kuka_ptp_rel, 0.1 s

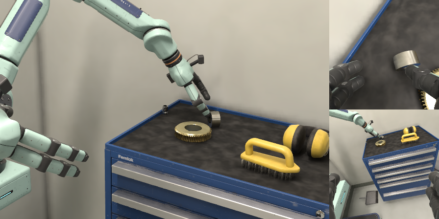R joints 2 16 0 97 17 92 -28, 536 -89 1238, -4 89 -45, 96 -10 -28, 152, tips 0 -92 177, 15 90 178, -15 90 178. L joints 98 19 58 102 -64 29 103, 463 762 1020, 43 38 -82, 54 -84 -11, 75, tips 0 50 176, 15 -48 178, -15 -48 178. Torso joints 503. Camera 1158 -756 1636, -45 82 -36, 87 49 3

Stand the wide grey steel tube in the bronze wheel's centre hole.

R: PTP_REL {A1 -0.04, A2 0.04, A3 0.01, A4 -0.04, A5 0.01, A6 -0.05, A7 0.07}
L: PTP_REL {A1 -0.56, A2 0.45, A3 -0.04, A4 -0.99, A5 0.00, A6 0.92, A7 -0.71}
L: GRIP(75.7)
